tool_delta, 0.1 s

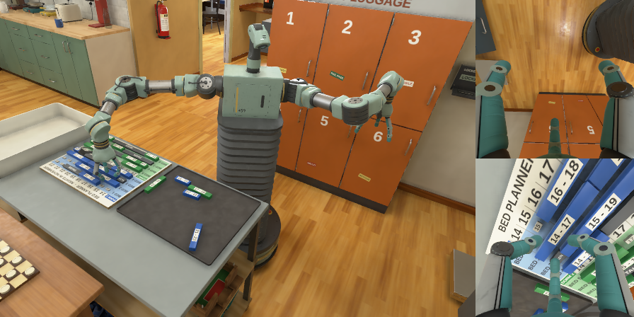R -535 841 1063, -1 100 0, 47 0 88, 46, tips 0 -31 146, 27 16 147, -26 15 146. L 679 647 1231, 0 100 0, -100 0 -1, 142, tips 0 82 147, 71 -41 147, -71 -41 147. Base. Camera 904, 3 56 83, 100 -6 0

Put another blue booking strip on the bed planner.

R445493494500500476501t500500500i500499500m499500500 L500500500500500500500 B500500500
